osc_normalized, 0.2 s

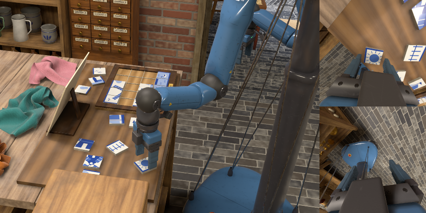R 220 -230 62, 0 0 -100, 0 -100 0, 94. L 155 608 52, 0 0 -100, 93 -37 0, 66. Base. Camera -465 1496 983, 45 -70 -56, -82 -57 5

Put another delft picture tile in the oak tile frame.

[0.000, 0.000, 0.000, 0.000, 0.000, 0.000, -1.00, 0.005, 0.004, -0.050, 0.000, 0.000, 0.000, -0.40, 0.000, 0.000, 0.000]
